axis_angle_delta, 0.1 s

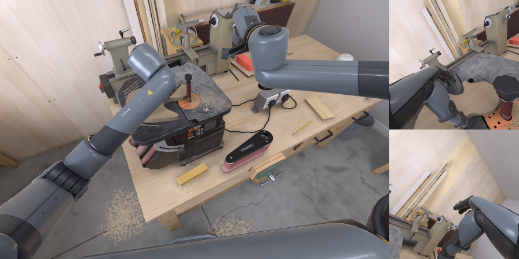R 675 -197 1300, 67 0 -74, 74 0 67, 96, tips 17 -13 122, 29 106 123, 6 107 125, -18 107 121. L 645 49 1142, 10 -15 -98, -95 -30 -5, 83, tips 17 3 124, 28 -96 125, 6 -97 125, -13 -40 67. Base. Head -7 54. Camera 123 -9 1580, 58 -7 -81, -12 -99 0

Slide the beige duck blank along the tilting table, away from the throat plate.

right position: 0.0 0.0 0.0; thumb: 0.0 0.0 0.0; index: 0.0 0.0 0.0; middle: 0.0 0.0 0.0; ring: 0.0 0.0 0.0
left position: -0.1 -0.3 -0.3; rotation: -0.33 0.69 0.64 1.5; gripper: 8.4; index: 0.0 0.0 0.0; middle: 0.0 0.1 0.0; ring: 0.0 0.0 0.0
head: 0.1 0.0
